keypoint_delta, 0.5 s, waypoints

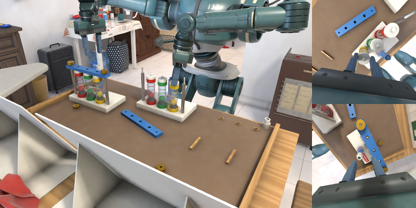R -249 293 972, 0 100 -1, -75 0 -66, 43. L 67 363 844, -18 98 0, 5 1 100, 35. Base. Camera 526, 0 48 88, 100 0 0

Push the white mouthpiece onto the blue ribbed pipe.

R502488498503500504496500498 L501485500501500508499499492 B500500500
